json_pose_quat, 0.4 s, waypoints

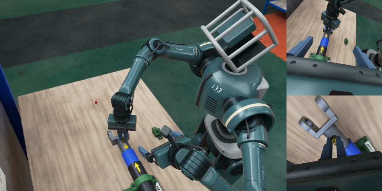R 504 72 150, 0 1 -100, -97 25 0, 12. L 413 281 358, 23 -82 -52, -95 -32 7, 110. Base. Camera 573 798 1021, -15 -74 -66, -98 19 2
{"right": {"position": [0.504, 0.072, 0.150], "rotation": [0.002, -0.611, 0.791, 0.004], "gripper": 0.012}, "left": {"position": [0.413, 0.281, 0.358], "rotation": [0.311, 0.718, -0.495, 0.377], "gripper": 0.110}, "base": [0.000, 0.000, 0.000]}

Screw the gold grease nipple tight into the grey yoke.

{"right": {"position": [0.504, 0.071, 0.149], "rotation": [0.000, -0.763, 0.647, 0.004], "gripper": 0.027}, "base": [0.000, 0.000, 0.001]}
